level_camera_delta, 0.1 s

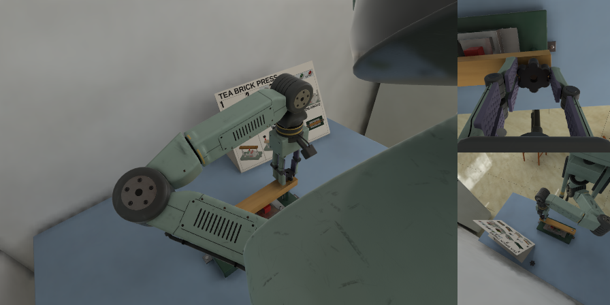R 102 514 486, 0 100 0, 88 0 48, 40. Base. Camera 665, -8 65 75, 99 12 0

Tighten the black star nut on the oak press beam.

R501500498499558500491 B500500500
